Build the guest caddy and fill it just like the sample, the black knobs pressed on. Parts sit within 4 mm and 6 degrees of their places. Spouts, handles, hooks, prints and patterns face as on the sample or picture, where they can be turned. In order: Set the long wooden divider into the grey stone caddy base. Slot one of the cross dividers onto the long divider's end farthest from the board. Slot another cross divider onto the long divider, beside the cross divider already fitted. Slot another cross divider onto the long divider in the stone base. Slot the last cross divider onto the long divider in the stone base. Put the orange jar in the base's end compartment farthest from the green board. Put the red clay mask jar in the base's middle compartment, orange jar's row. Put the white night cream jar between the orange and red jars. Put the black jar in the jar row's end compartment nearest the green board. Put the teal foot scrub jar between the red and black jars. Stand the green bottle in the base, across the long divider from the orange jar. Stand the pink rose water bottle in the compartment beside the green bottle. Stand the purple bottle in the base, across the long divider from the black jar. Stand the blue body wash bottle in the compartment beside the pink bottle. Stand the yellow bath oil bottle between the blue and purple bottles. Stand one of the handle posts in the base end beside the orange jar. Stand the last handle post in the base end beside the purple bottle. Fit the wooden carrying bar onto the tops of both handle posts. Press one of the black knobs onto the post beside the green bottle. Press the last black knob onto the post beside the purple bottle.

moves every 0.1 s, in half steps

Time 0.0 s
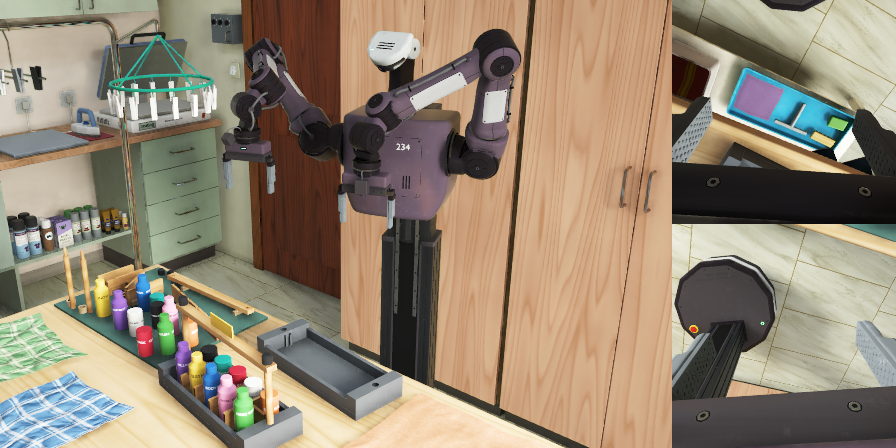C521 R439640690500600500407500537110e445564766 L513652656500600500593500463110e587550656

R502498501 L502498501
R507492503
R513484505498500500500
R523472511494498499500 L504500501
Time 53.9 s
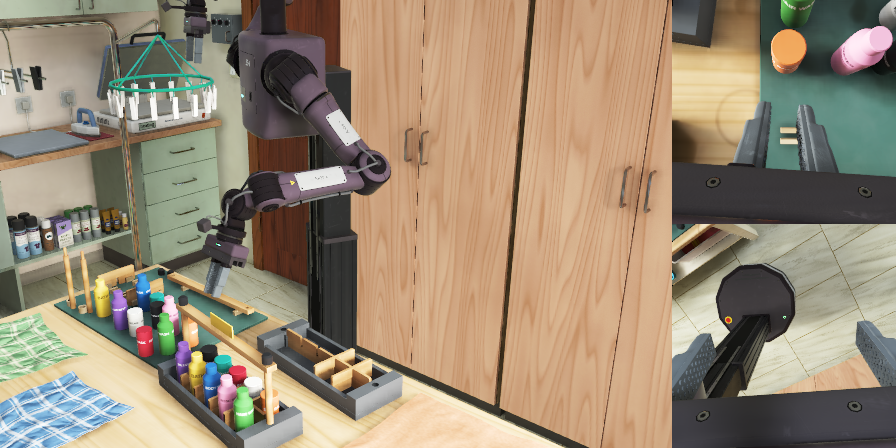C521 R387571799491599490462506592110e449523856 L420681621469590470431501572020e514623669

L417492568504498499500e432542491
L417494566501498498500e424544501
L419494568501498498500e418546511
L419492568e415542522
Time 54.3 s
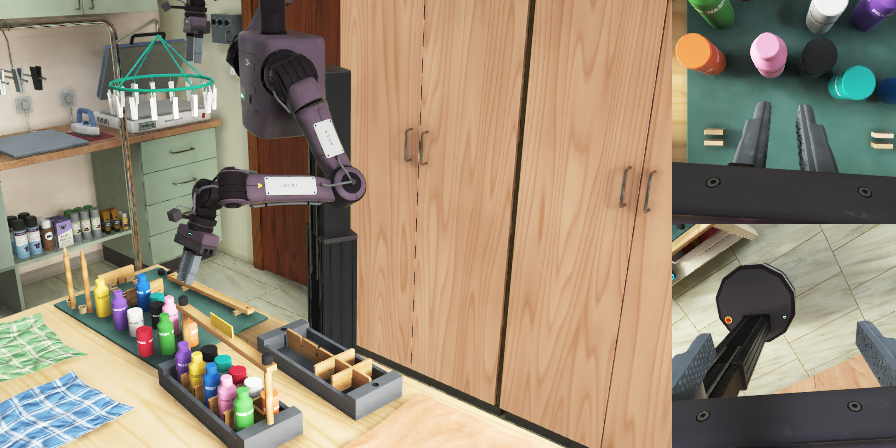C521 R387571799491599490462506592110e449523856 L401680635471591471430501571020e497633669

L419492568504498499500e413538524
L419492568e415528522
L419490568501498498500e418520517
L421492568501498498500e419514513
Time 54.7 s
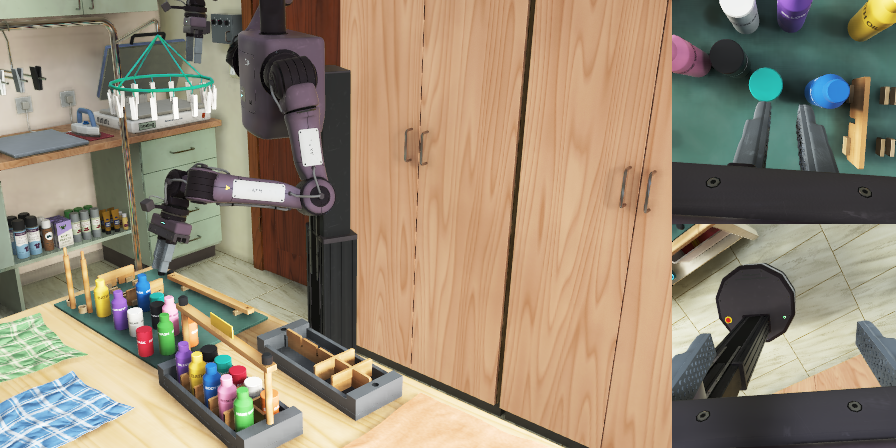C521 R387571799491599490462506592110e449523856 L383678650473592472429501570020e479640674

L419492568502498500500e421508506
L419492568502498500500e421502506
L419492568504498499500e417496505
L421492568
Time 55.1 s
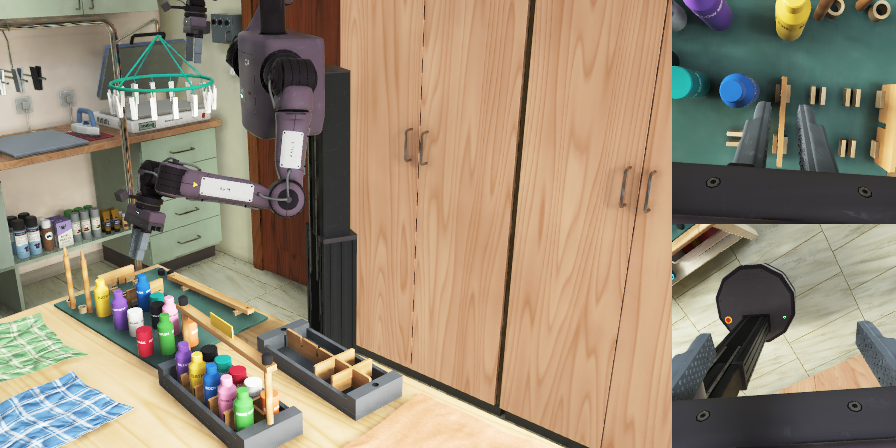C521 R387571799491599490462506592110e449523856 L365677665475593473427500569020e461640676

L421496566502498500500
L421502566502498500500
L424520563504498499500
L435540556
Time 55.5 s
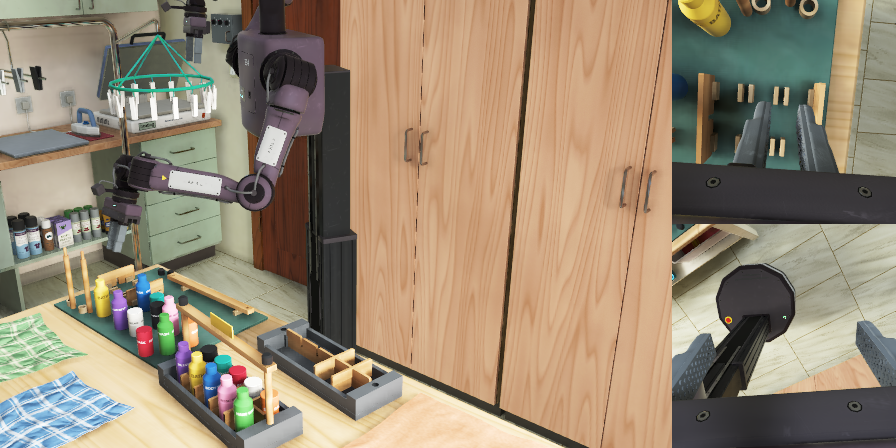C521 R387571799491599490462506592110e449523856 L347678680477594474426500568020e442636676

L457554537502500500500
L478560520
L492550508
L500534500
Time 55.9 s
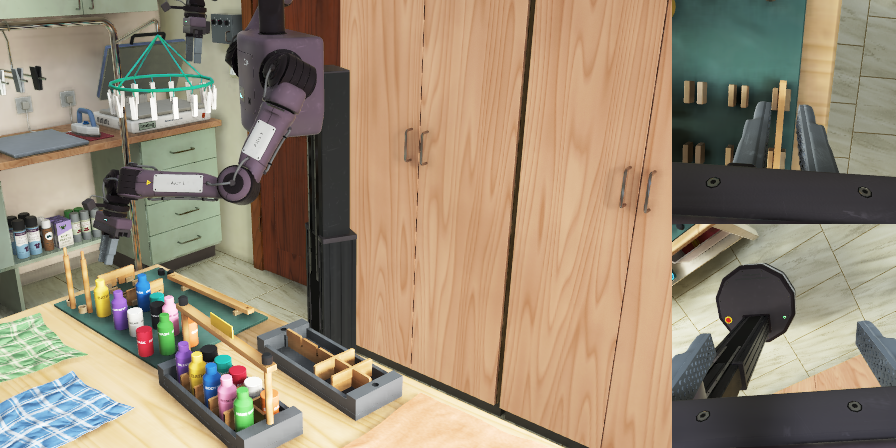C521 R387571799491599490462506592110e449523856 L339690686478594475426501567020e434631673

L504516499
L504504499
hold
hold
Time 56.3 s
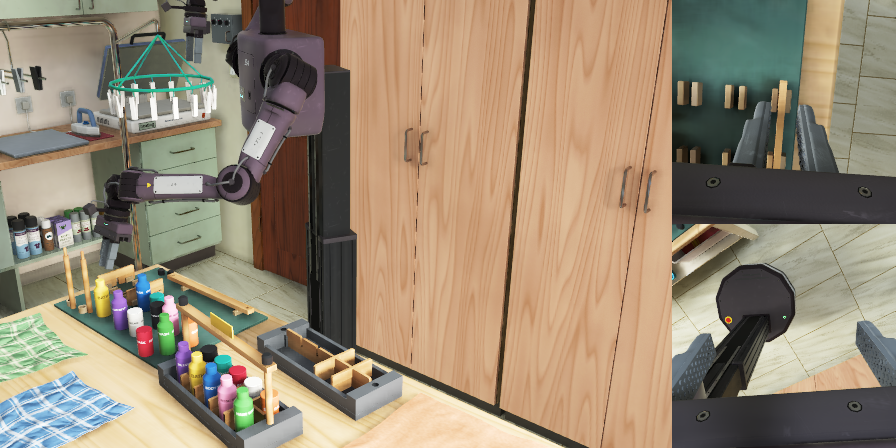C521 R387571799491599490462506592110e449523856 L340692686477594475426500568020e434631672

hold
hold
L503498497
L505500497
hold
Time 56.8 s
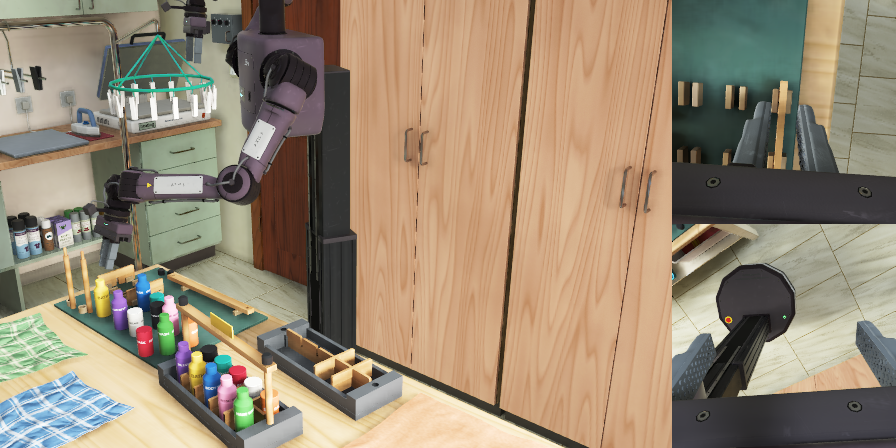C521 R387571799491599490462506592110e449523856 L340692685477594475426500568020e435631672

hold
hold
L504508499
L504520499
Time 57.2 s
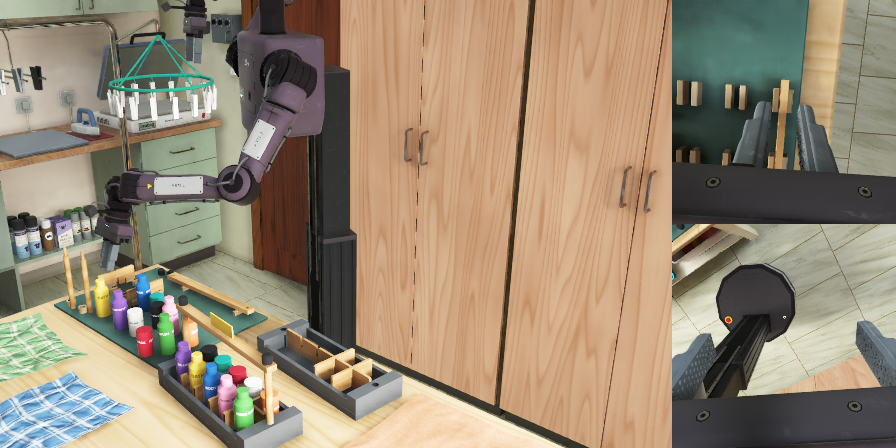C521 R387571799491599490462506592110e449523856 L340694686477594475426500568020e435631672

L503530497
L501534498
L503528497
L504518499
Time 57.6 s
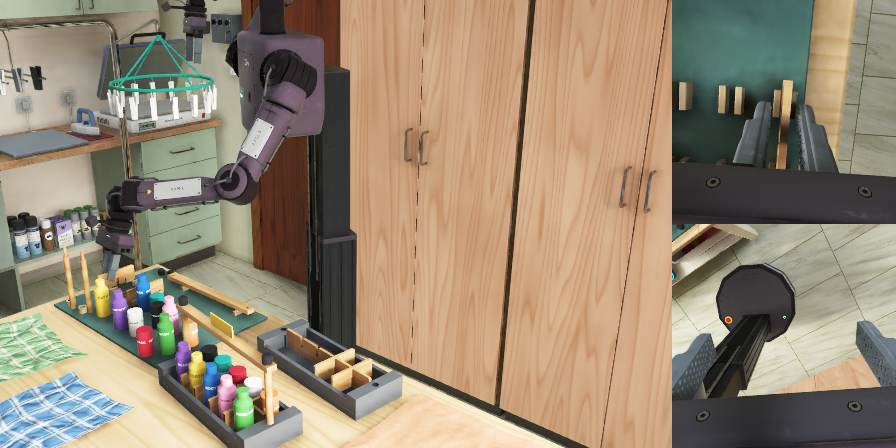C521 R387571799491599490462506592110e449523856 L340701685477594475426500568020e434630671

L504508499
L504502499
hold
L502500500500500500480
hold
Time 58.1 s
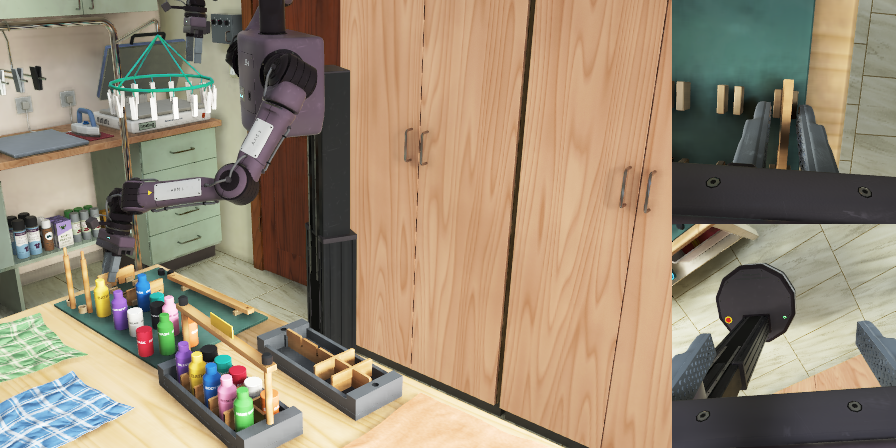C521 R387571799491599490462506592110e449523856 L340702685477594475426500568020e434630671

L502498500
hold
hold
hold
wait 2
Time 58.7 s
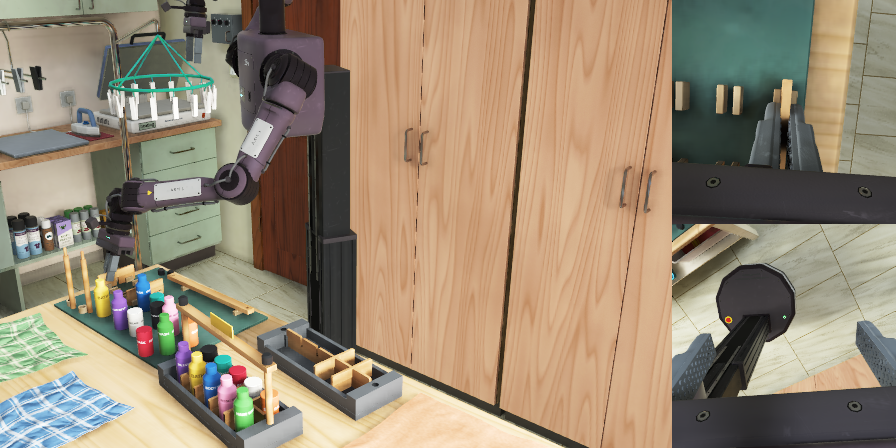C521 R387571799491599490462506592110e449523856 L340702685477594475426500568005e434630671

L502486500
L502470500
L505450497
L507432496
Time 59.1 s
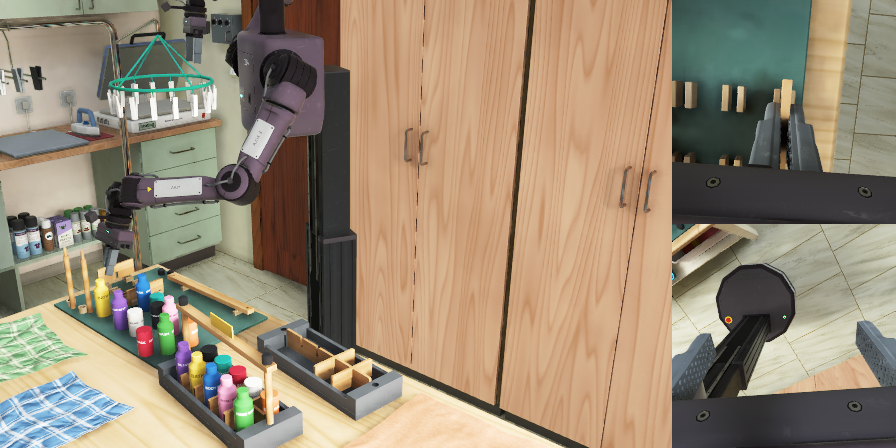C521 R387571799491599490462506592110e449523856 L340696685477594475427500568005e435630671

L512416491499500504500
L523408482500500508500
L541414466497502513500
L559430452496504517500
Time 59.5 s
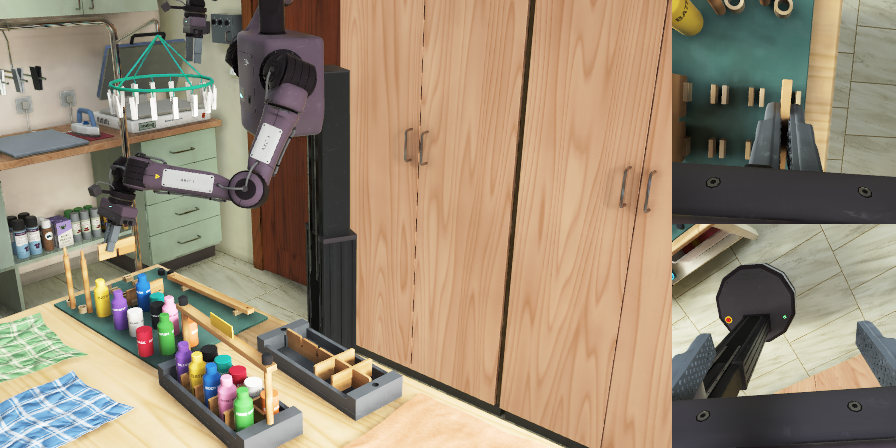C521 R387571799491599490462506592110e449523856 L345677681471592475427496568005e443635672

L572456438494502520500
L578480431491502523500e610484409
L580496430489504523500e619450376
L581504432488504521500e616418371
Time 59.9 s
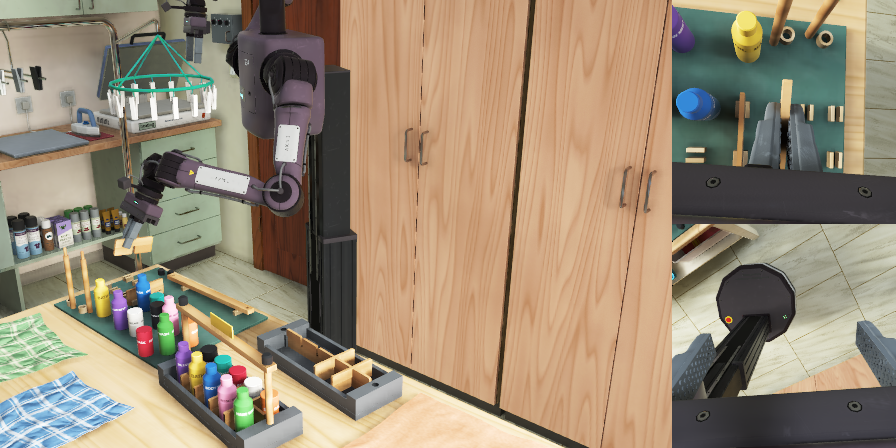C521 R387571799491599490462506592110e449523856 L361671667456584470430489571005e467631654

L581504434488502517500e602396384
L583504434485502516500e581378399
L583504434482502512500e558372415
L584502429482498510500e541384439
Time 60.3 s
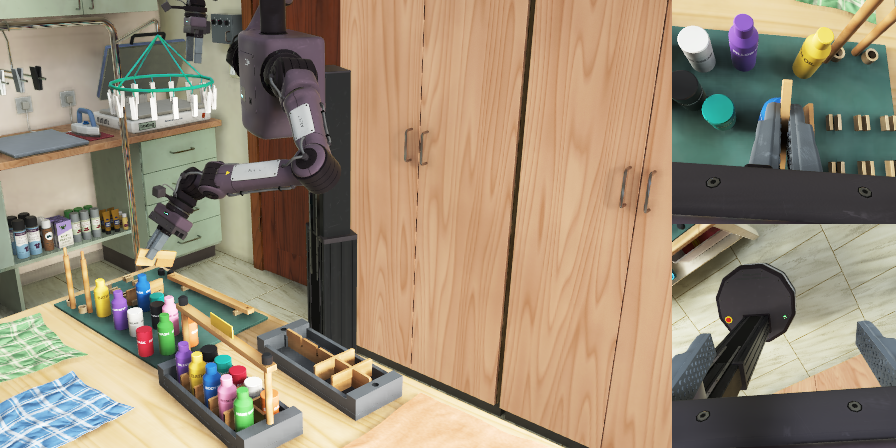C521 R387571799491599490462506592110e449523856 L379672653445575462433488573005e485606632

L586502427481496506500
L588504426480496503500
L586504429481494498500
L587504431485494495500
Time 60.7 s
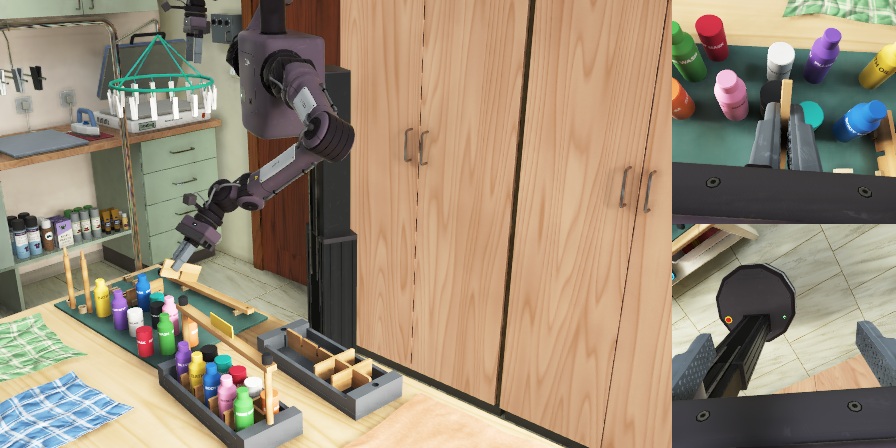C521 R387571799491599490462506592110e449523856 L398673637445568451431497573005e492588626

L587504431486494491500
L587506433489494488500
L588508435492494485500
L589508434496494482500
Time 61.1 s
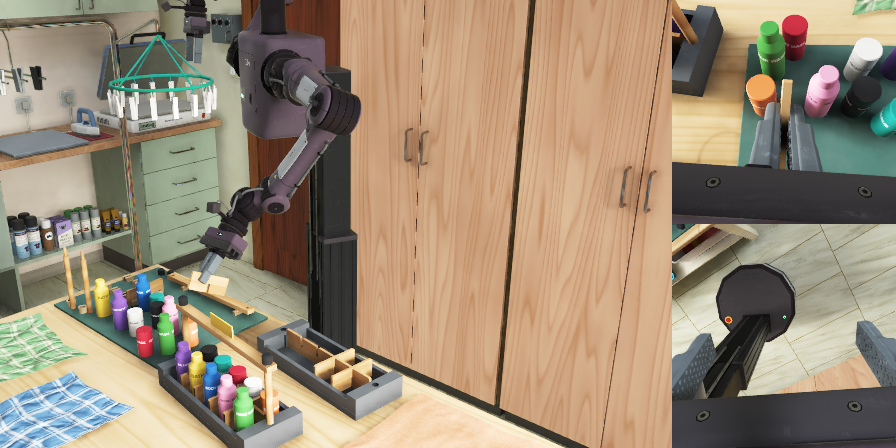C521 R387571799491599490462506592110e448523856 L419675620454568443429510569005e495569624

L590508436500496482500
L590508438504496481500
L588508438508496482500
L589510440510498483500
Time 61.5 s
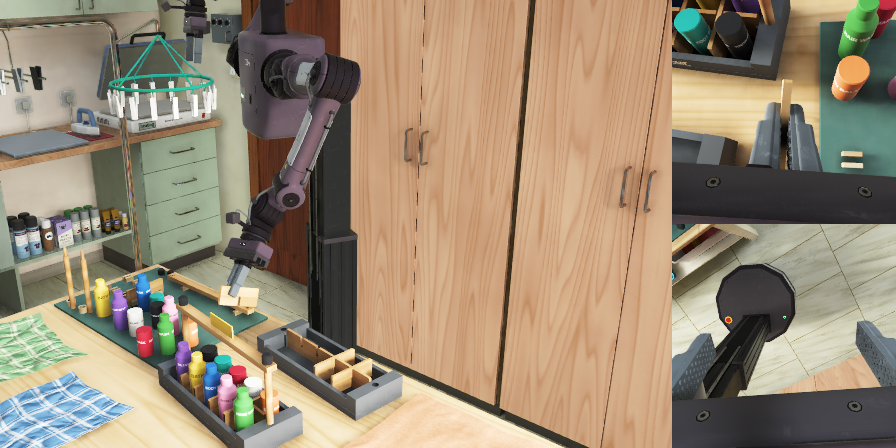C521 R387571799491599490462506592110e448523856 L436677607464575444429517568005e494556625

L591510440515500484500
L589510442517502486500
L589510442520502487500
L587510443522504491500
